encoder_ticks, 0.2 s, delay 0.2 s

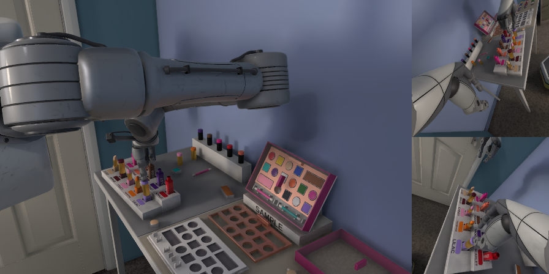R joints 79 25 -90 106 -134 50 -123, 448 122 100, -1 -1 -100, 56 83 -1, 11, tips 16 32 133, 16 72 135, 7 46 79, -11 43 71. L joints 24 90 -37 102 117 -48 -52, 523 501 162, 0 0 -100, -56 83 0, 14, tips 15 -29 135, 17 -73 135, 7 -47 80, -11 -43 71. Torso joints 792. Camera -79 -683 614, 64 66 -39, 71 -71 -3
2949,2336,1022,3249,526,2612,648,11,16,32,133,16,72,135,7,46,79,-11,43,71,2315,3076,1622,3213,3384,1503,1460,14,15,-29,135,17,-73,135,7,-47,80,-11,-43,71,792

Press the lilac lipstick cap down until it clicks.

2941,2367,1025,3309,490,2635,675,16,15,28,135,17,71,135,7,47,80,-11,43,72,2313,3081,1623,3219,3386,1506,1461,14,15,-29,135,16,-73,135,7,-47,80,-11,-43,71,791
